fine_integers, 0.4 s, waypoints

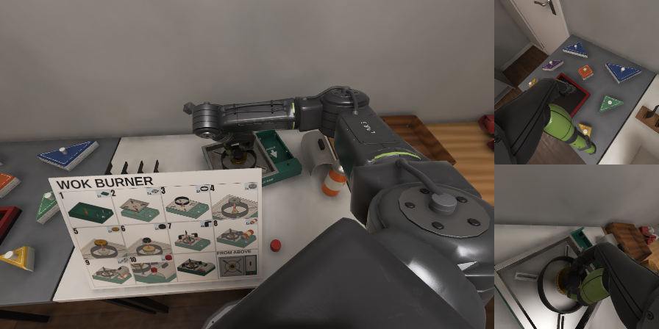R 489 -300 96, 1 0 -100, 18 -98 1, 28, tips 15 24 124, 23 67 125, 6 68 125, -10 41 62, -21 39 56. L 615 331 321, -4 -41 -91, -84 -48 25, 96, tips 15 12 123, 21 -106 124, 4 -106 125, -13 -107 122, -28 -104 102. Base. Head -36 51. Camera 85 -44 615, 51 -37 -78, -59 -81 0
48882,-30022,9614,31236,2845,126,2802,1534,2418,12419,2297,6667,12503,598,6773,12473,-999,4091,6210,-2112,3934,5621,61480,33085,32069,24032,-13218,2388,9600,1504,1200,12308,2111,-10567,12423,398,-10620,12530,-1255,-10690,12154,-2816,-10438,10222,0,0,0,-6270,8876

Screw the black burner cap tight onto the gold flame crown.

48858,-29922,9332,31261,1340,10,1313,1812,3002,12335,2301,6387,12504,612,6428,12498,-1009,4087,6213,-2074,3937,5630,61476,33110,32066,24032,-13220,2400,9600,1501,1195,12310,2112,-10562,12425,398,-10616,12531,-1257,-10692,12153,-2816,-10435,10223,2,-8,-5,-6263,8873
